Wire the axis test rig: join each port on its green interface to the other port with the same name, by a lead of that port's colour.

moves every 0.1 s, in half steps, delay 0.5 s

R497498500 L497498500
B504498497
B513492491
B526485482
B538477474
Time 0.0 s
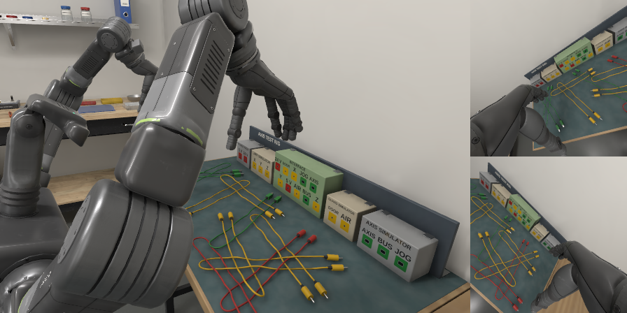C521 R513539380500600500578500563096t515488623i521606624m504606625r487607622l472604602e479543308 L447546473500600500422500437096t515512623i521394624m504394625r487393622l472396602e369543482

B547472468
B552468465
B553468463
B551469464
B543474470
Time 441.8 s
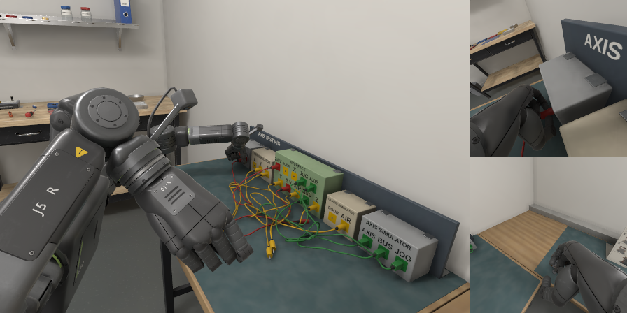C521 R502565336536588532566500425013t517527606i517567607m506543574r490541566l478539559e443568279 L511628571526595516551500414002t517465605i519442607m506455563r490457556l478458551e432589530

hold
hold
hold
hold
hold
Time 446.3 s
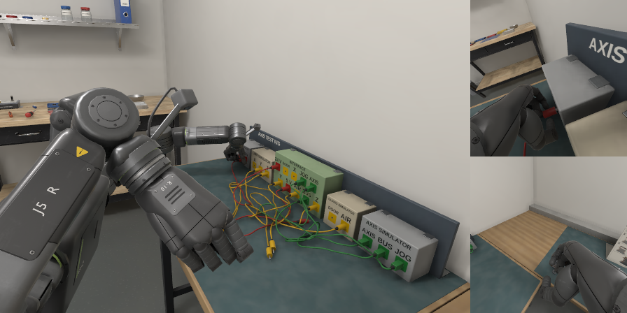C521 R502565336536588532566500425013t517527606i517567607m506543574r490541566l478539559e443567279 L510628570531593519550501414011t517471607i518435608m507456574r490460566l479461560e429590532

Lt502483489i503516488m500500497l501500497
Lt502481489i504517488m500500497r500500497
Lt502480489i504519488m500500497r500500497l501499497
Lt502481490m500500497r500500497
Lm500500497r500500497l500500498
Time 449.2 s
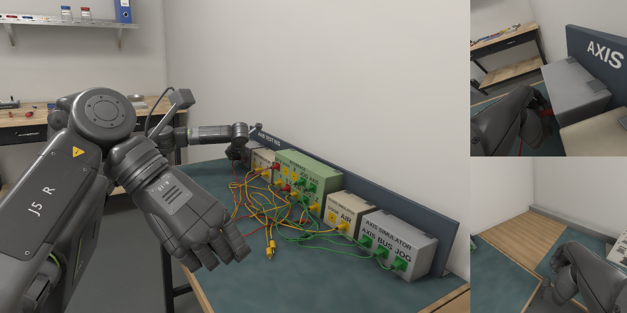C521 R501565336536588532566500425013t517527606i517567607m506543574r490541566l478539559e443567279 L511627571531593520553501415000t513463603i518441608m507455563r490457556l478458551e433590530

L523496503
hold
hold
L520496500
L520498500
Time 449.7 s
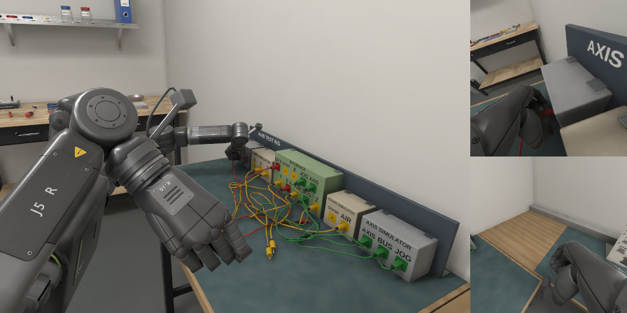C521 R501565336536588532566500425013t517527606i517567607m506543574r490541566l478539559e443568280 L511627571530593520553501415000t513463603i519441608m507455563r490457556l478458551e432589530

hold
L520500500
hold
hold
L520498500
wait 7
L508498499
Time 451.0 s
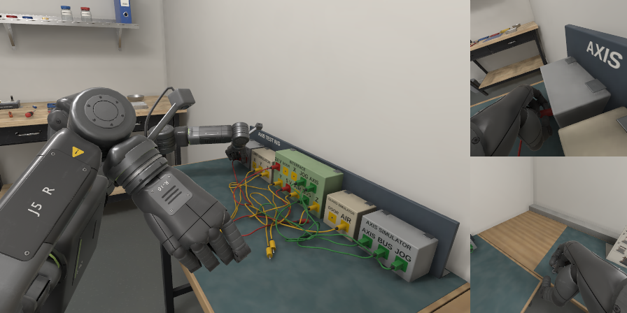C521 R501565336536588532566500425013t517527606i517567607m506543574r490541566l478539559e443568279 L512627571530593520553501415000t512462603i518441608m507455563r490457556l478458551e433589530

L498496499t509480489
L498496499t508486493i504519487m500501502r500501502l500501501
L500496497t506498500i501505496m500501506r500501504l501501503
Lt504507504i499495499m500502508r500503507l501502507
L501496498t504509504i499494499m500501508r500502508l501501505
Lt503508503i499495499m499500506
L496496499t501503500r500500502l500500502
L489484494t500500499i500499500m500499502r500500501
L482472491t499501499i500498500r500500501l500500502
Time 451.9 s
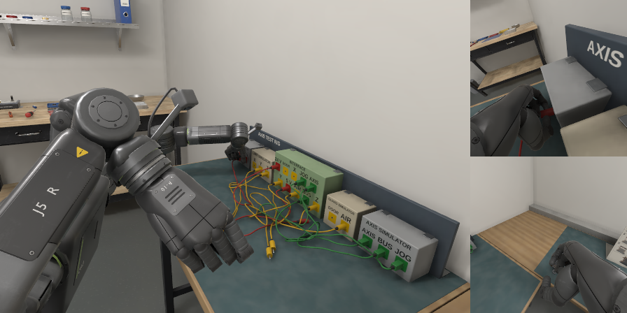C521 R502565336536588532566500425013t517527606i517567607m506543574r490541566l478539559e443568279 L511627571531593520552501415000t514463604i518441609m507456565r490458558l478459552e431589531

L466462482
L454462475i500499500
L451466472l501501501
L456474476
L471486485
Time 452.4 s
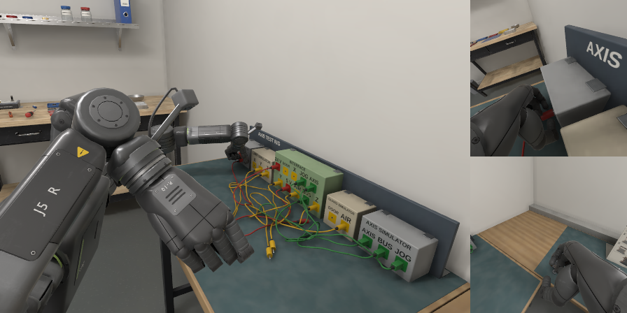C521 R502565336536588532566500425013t517527606i517567607m506543574r490541566l478539559e443568279 L511627571531593519552501414012t518472607i517434607m506457574r490460565l478460558e431589531

hold
hold
hold
hold
hold
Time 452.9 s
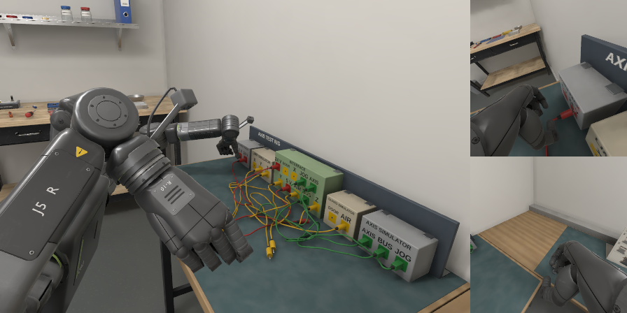C521 R502565336536588532566500425013t517527606i517567607m506543574r490541566l478539559e443568279 L501619566531593520552501414014t517473607i517433608m506456574r490460566l479461560e422588534

hold
L515504507t500498500i500501500
L533514516498502499500t500495499i500504499m500500498r500500498l500499498e526492490
L545526520t500498500i500501500m500500499r500500499l500500499
L543532520t500496499i500504499m500500498r500500498l500500499
L529534515501502498500t500502500i500499500m500500501r500500501l500500501
L517528508
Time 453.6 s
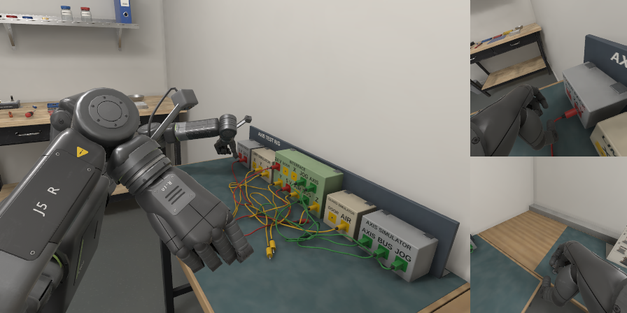C521 R502565336536588532566500425013t517527606i517567607m506543574r490541566l478539559e443568279 L500618565531593519552501414014t517473607i517433608m506456574r490460566l479461560e421588534

L505514504i500498501
L500504500500500500500
hold
Lt500498500i500503500
Lt500495500i500505500
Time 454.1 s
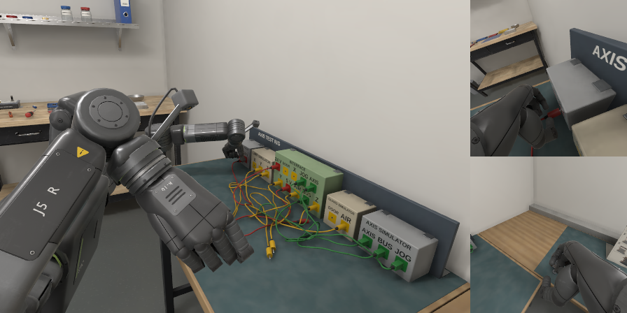C521 R502565336536588532566500425013t517527606i517567607m506543574r490541566l478539559e443567279 L509625569531593518551500414008t517469606i518436607m507456573r490460565l479461559e428588532

Li500505500
Li500505500
Li500505500
Lt500499500i500500499
Lt501499498i501504497
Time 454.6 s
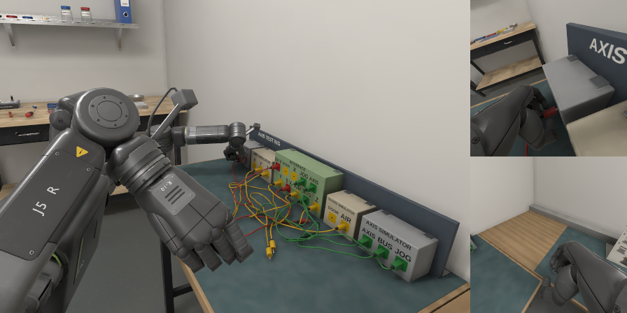C521 R502565336536588532566500425013t517527606i517567607m506543574r490541566l478539559e443567279 L510627570532593518550500414010t517471606i518436608m506456574r490460566l479461559e429589532

Lt501490494i502511493m500500497r500500498l500500498
Lt502483490i504518489r500500497
Lt502482490i504518489m500500497r500500497l501500497
Lt502481490i504519489m500500497r500500497
Lm500500497r500500497l501499498
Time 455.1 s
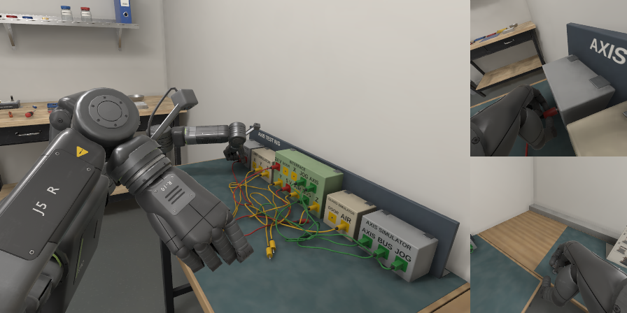C521 R502565336536588532566500425013t517527606i517567607m506543574r490541566l478539559e443567279 L510627570532593518550500414004t517467606i518440608m507456574r490460566l479461559e429589532

Lm500500497r500500497l500500498
Lm500500497r500500497l500500498
hold
Li504519487m500500497r500499497l500499498
L501498498500498500500t503479486i505522484m500500497l500499498
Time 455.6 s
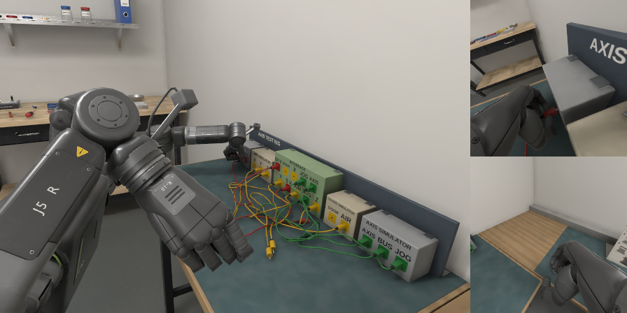C521 R502565336536588532566500425013t517527606i517567607m506543574r490541566l478539559e443567279 L510627570532593518550500414001t518465605i518442607m507456570r490460562l479461556e429589532

L506498499500494500500t503478486l500499498
L508496499500490500500m500499498r499499499
L513496500501488498500l500499499
L517496501501488498500
L519498502500488500500r500498499
L519498502500492500500
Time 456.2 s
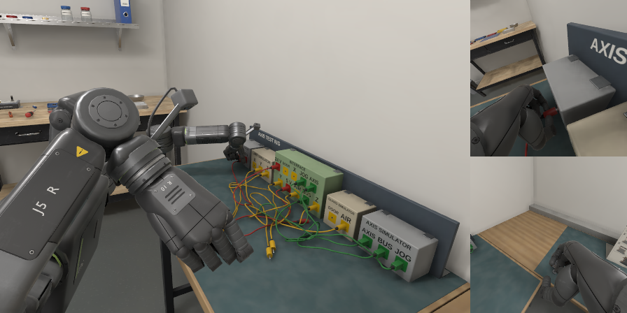C521 R502565336536588532566500425013t517527606i517567607m506543574r490541566l478539559e443567279 L510627570531593518551500414001t518465605i519442608m507456565r490459558l479460553e429589532

hold
hold
hold
hold
hold
